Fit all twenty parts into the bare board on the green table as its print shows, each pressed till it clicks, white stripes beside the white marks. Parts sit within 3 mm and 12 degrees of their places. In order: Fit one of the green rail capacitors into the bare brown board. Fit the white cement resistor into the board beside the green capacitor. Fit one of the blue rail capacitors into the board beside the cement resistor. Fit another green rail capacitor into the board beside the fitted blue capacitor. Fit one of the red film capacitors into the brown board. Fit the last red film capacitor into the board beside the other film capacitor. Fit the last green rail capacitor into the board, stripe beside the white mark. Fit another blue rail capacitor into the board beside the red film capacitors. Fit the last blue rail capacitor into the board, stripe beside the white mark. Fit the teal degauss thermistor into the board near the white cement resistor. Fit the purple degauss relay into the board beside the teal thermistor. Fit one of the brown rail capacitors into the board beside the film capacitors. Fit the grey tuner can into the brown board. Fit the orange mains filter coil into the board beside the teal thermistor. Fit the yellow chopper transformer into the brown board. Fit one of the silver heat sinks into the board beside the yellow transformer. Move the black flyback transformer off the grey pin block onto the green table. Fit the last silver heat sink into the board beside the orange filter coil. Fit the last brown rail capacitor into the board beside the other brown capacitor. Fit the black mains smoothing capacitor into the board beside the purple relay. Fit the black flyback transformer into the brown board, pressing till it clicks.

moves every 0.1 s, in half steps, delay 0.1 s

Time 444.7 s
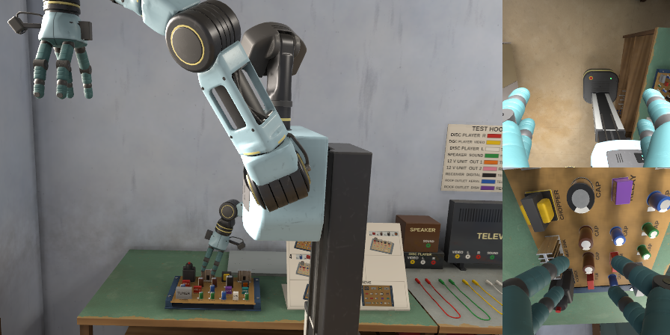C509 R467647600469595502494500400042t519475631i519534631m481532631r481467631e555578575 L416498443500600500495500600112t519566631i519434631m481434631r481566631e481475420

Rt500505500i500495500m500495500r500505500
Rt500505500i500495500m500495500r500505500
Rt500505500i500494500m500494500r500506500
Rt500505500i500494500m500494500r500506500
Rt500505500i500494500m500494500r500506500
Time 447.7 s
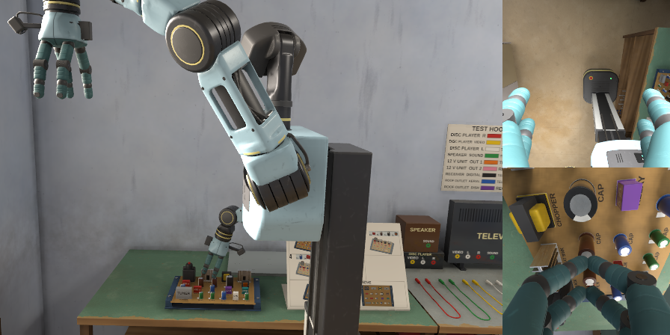C509 R467652600469595502494500400000t519495631i519508631m481506631r481493631e554579575 L416498443500600500495500600112t519566631i519434631m481434631r481566631e481475420

R503508499
R503512499t500509495i500486493m500486493r500514493
R502516501t500516490i500475485m500476485r500524485
R502518501t500519488i500470480m500471480r500529480
Rr500528481e495510492
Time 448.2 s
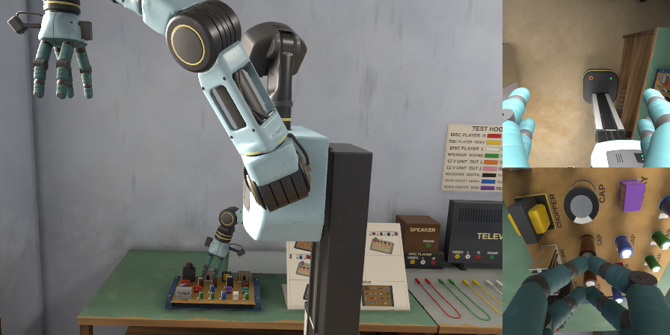C509 R467653600469595502494500400000t519497630i519507630m481505630r481494630e554580575 L416498442500600500495500600112t519566631i519434631m481434631r481566631e481475420

R501516503i500471482m500472481
Rt500519489
Rr500528481
hold
hold
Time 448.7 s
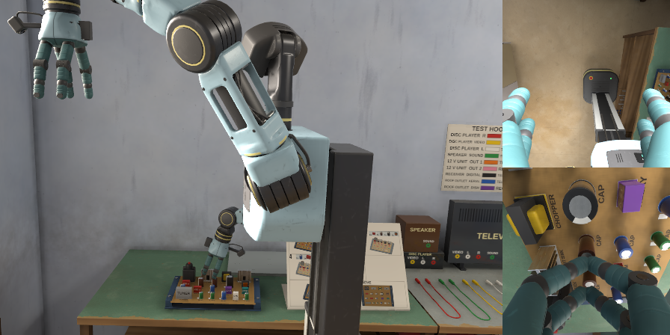C509 R467653600469595502494500400000t519497629i519507630m481504630r481495630e553581575 L416498442500600500495500600112t519566631i519434631m481434631r481566631e481475420

R501520503
R501524503
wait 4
R501516503
R502508501
R502500501
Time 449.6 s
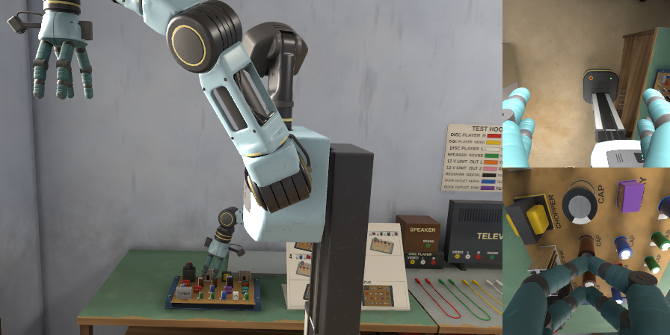C509 R467653600470595502494501400000t519497629i519506630m481504630r481495630e553581575 L416498442500600500495500600112t519566631i519434631m481434631r481566631e481475420

R502492501t500519490r500528482
R502482501t500511494i500480489m500481488r500519488
R501472498t500500499i500494497m500495497r500505497
R502464497t500481501i500514501m500517501r500484501
R504464498t500481501i500516501m500518501r500483501
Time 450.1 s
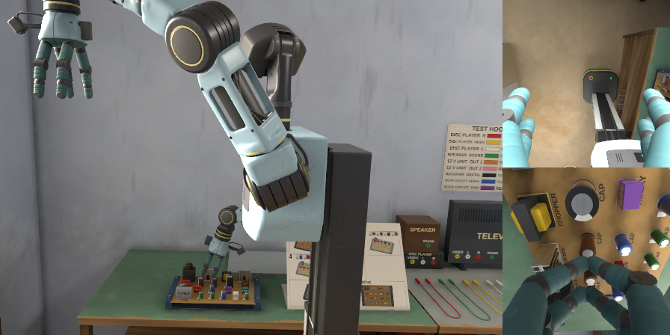C509 R467651600469595502494500400000t519496630i519507630m481505630r481494630e554580575 L415498443500600500495500600112t519566631i519434631m481434631r481566631e481475421

R503474499
hold
hold
hold
hold
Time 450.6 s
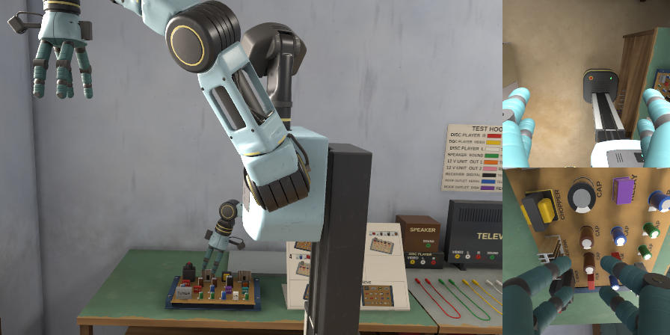C509 R467647600469595502494500400029t519477631i519523631m481523631r481477631e555578575 L416498443500600500495500600112t519566631i519434631m481434631r481566631e481475420

R505488496499502494500t500494500i500506500m500506500r500494500
R508478495498502487500t500482500i500518500m500518500r500482500
R514468492498504480500t500472500i500529500m500529500r500471500
R518462490498504473500t500465500i500536500m500536500r500464500
R523460486497504467500t500477500i500529499m500529499r500471499e479502530
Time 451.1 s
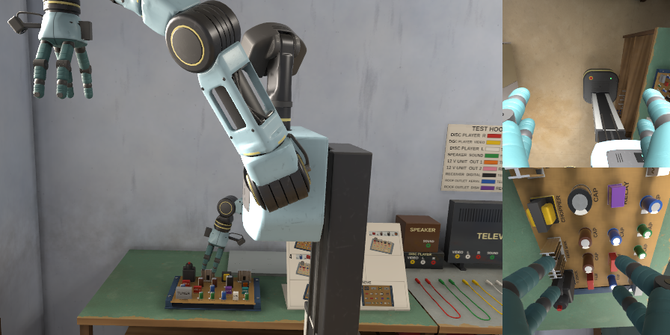C509 R469643599476597502493500400072t519455632i519543632m481543632r481457632e555578577 L416498443500600500495500600112t519566631i519434631m481434631r481566631e481475420

R528458482495506462500t500485499
R534462479495508459500
R538466476495508459500
R544472475494508461500i500501500m500501500r500499500
R545476473494508464500
